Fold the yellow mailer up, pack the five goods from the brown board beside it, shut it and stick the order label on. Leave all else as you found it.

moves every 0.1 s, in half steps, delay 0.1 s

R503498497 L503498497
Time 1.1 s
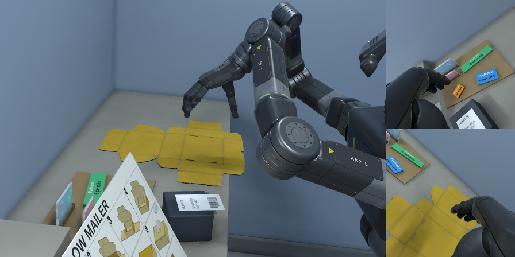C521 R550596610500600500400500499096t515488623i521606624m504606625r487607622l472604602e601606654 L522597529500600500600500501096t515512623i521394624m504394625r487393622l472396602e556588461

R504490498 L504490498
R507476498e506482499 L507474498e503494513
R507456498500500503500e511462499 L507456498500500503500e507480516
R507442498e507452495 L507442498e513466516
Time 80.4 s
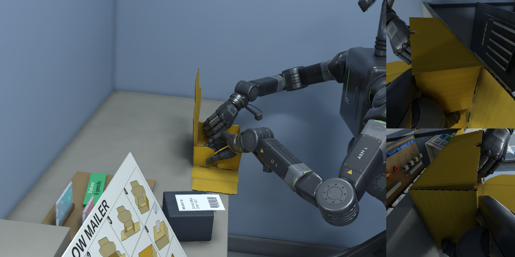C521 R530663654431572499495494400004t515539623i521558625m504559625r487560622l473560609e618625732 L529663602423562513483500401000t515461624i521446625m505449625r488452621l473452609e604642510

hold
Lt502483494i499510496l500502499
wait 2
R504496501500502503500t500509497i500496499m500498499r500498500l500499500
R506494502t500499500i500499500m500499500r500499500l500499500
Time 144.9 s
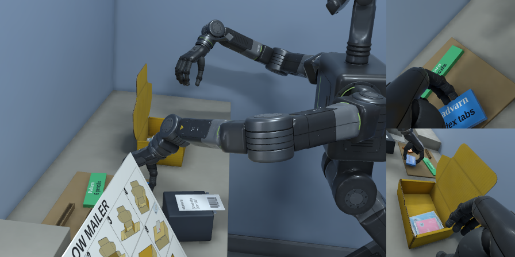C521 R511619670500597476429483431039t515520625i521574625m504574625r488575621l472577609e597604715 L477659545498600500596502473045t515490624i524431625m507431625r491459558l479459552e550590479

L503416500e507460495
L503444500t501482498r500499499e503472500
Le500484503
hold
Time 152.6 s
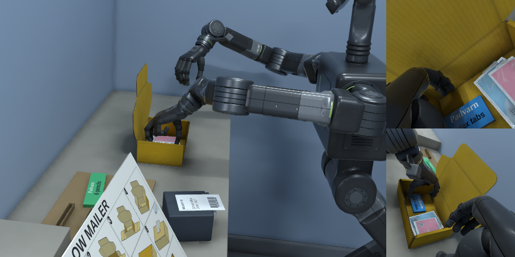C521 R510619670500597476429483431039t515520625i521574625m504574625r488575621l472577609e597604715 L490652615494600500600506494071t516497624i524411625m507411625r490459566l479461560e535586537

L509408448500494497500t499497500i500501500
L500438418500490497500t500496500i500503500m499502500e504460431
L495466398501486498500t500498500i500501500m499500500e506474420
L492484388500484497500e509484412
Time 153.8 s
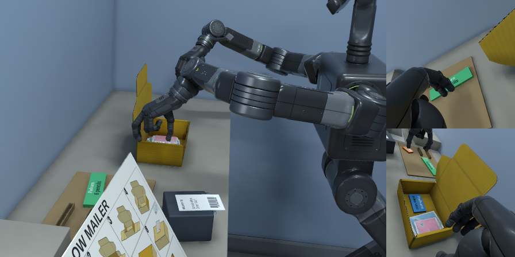C521 R511619670500597476429483432039t515520625i521574625m504574625r488575621l472577609e597604715 L483632564498600500598502517068t515494624i524412625m506412626r490459566l479461560e542575496

L407532453500506500500
L403534460499506502500
L404536463500504503500
L404534463500504503500
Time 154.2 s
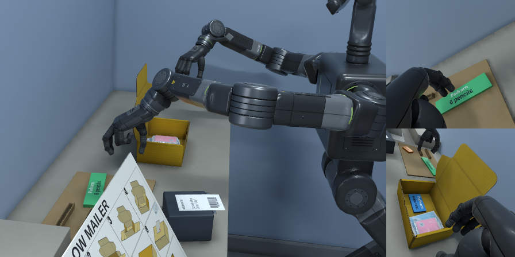C521 R511619670500597476429483431039t515520625i521574625m504574625r488575621l472577609e597604715 L465639553499600499599501514068t515494624i524412625m506412626r490459566l479461560e541580496

L410532465500504503500
L441520478e486522540
L478508492e496504517
hold
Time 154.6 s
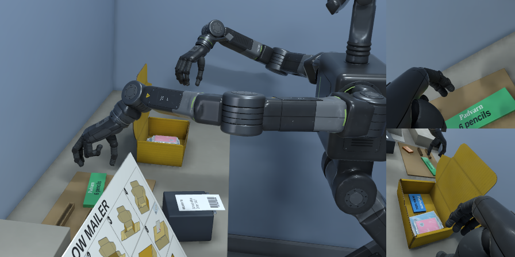C521 R510619670500597476429483431039t515520625i521574625m504574625r488575621l472577609e597604715 L448645546499600499599501512068t515494624i524412625m506412626r490459566l479461560e538587505

L503496500
hold
hold
L502534501500504500500
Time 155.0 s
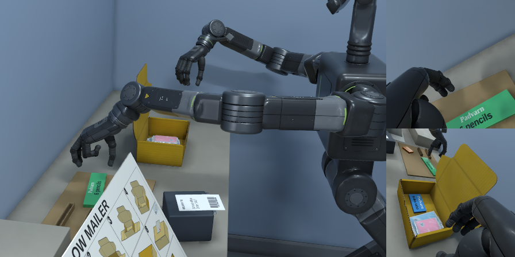C521 R511619670500597476429483431039t515520625i521574625m504574625r488575621l472577609e597604715 L447645547498600499599502512068t515494624i524412625m506412626r490459566l479461560e538587505

L503568503500506500500
L504580501500506500500
L502566501502504501500
L501550498
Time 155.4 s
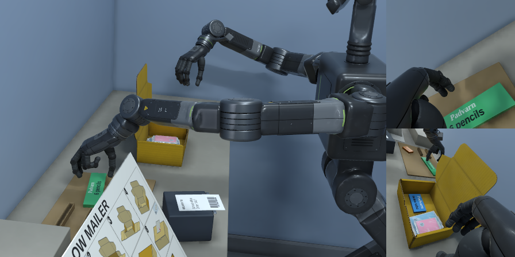C521 R511619670500597476429483431039t515520625i521574625m504574625r488575621l472577609e597604715 L447656547498600499600502509068t515494624i524412625m506412626r490459566l479461560e538592506

L503540500
L503522500
hold
L503500497
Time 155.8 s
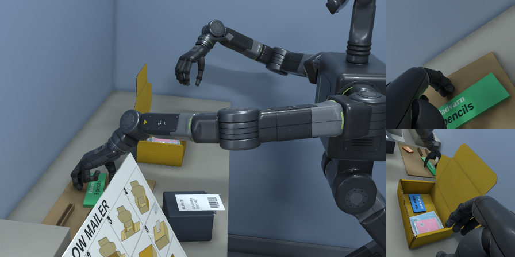C521 R511619670500597476429483431039t515520625i521574625m504574625r488575621l472577609e597604715 L447664548498600500600502508068t515494624i524412625m506412626r490459566l479461560e538597507

Lt500495500i500506500m500505499
hold
Li500506500m500505500
Lt500495500i500505500m500505500
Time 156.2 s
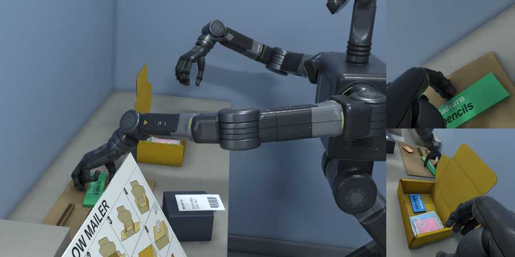C521 R511619670500597476429483431039t515520625i521574625m504574625r488575621l472577609e597604715 L447664548498600500600502508061t515493624i524417625m506416625r490459566l479461560e538597507

Lt500495500i500505500m500505500
Li500505500m500505500
Lt500495500i500505500m500505500
Lt500495500i500505500m500505500
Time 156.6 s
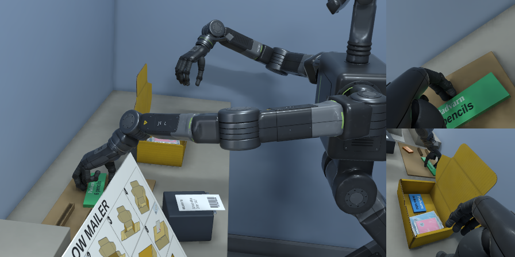C521 R511619670500597476429483431039t515520625i521574625m504574625r488575621l472577609e597604715 L447664547498600500600502508053t515490624i524423625m506422625r490459566l479461560e538597507

Lt500495500i500505500m500505500
Lt500495500i500505500m500505500
Lt500495500i500505500m500505500
Lt500494500i500505500m500505500
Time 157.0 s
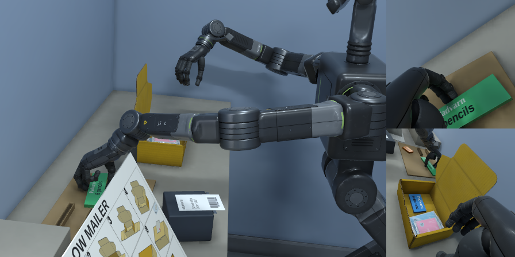C521 R511619670500597476429483431039t515520625i521574625m504574625r488575621l472577609e597604715 L447664547498600500600502508045t515488624i524429625m506428625r490459566l479461560e538597507

Lt500499500i499500500m500505500
Lt500495500i500501500m500501500
Lt501489499i499504499m500503499r500500498l500499498
Lt501482498i499507499m500505498r500500497l500500497
Lt501481497i499507498m500506497l501500497
Lt501481497i499509498m500508497r500500497l501500497
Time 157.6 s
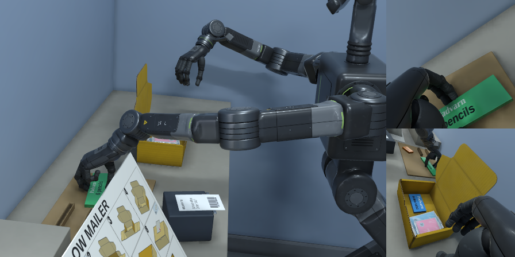C521 R511619670500597476429483431039t515520625i521574625m504574625r488575621l472577609e597604715 L447664547498600500600502508041t515486624i523431625m506430625r490459565l479461558e538597507

Lm500509497r500500497
Ll500500498
Lr500500497l500500498
hold
Lr499500497l500499498
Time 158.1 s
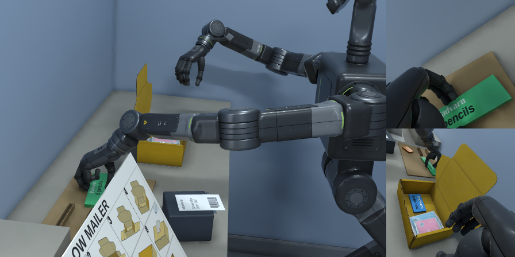C521 R511619670500597476429483431039t515520625i521574625m504574625r488575621l472577609e597604715 L447664547498600500600502508040t515485624i523431625m506431625r491460560l479461554e538597507

L501498498
L501486498
L501470498r500499498l500499499e500480497
L500444497e501466493
L503424497e500460490
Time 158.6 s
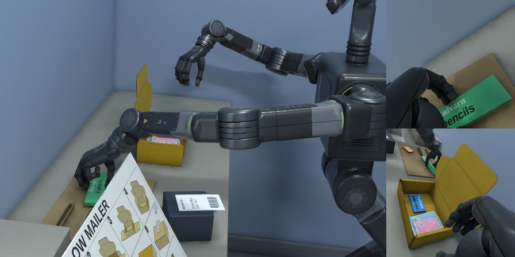C521 R510619670500597476429483431039t515520625i521574625m504574625r488575621l472577609e597604715 L447662548498600500600502508040t515485624i523431625m506431625r490460558l479460552e538596507

L503412497r500499499l500499499e502458491
L503416497e502460494
L501444498
Lr500498499
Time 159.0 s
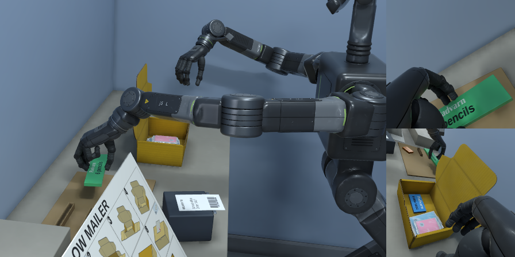C521 R511619670500597476429483431039t515520625i521574625m504574625r488575621l472577609e597603715 L447646547497600500600503508040t515485624i523431625m506431625r490458556l478458551e538587504

L503496500
hold
hold
L541488513500502500500
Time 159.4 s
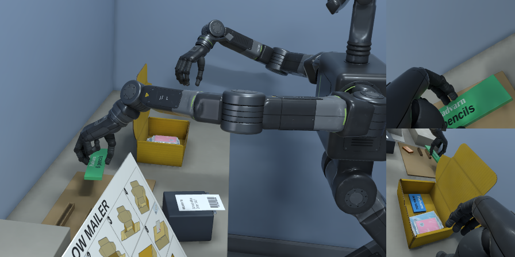C521 R510619670500597476429483431039t515520625i521574625m504574625r488575621l472577609e597604715 L447644548498600500600502508040t515485624i523431625m506431625r490457556l478458551e538586504

L580478529500504500500
L605472536502506501500
L605474536e521474455
L604476537500504500500e518470468
